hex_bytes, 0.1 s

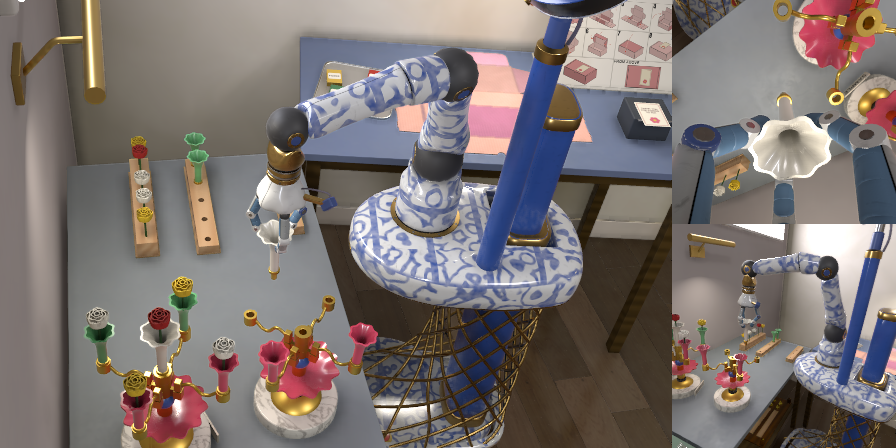R 1 1154 1208, -2 100 -1, -74 -2 -67, 32, tips 0 -21 146, 22 14 146, -21 12 146. Base. Camera 1489, 7 68 73, 100 -10 0

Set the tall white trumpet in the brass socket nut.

91A8647B77E980D7EAE02800800800800800800800800800800800800
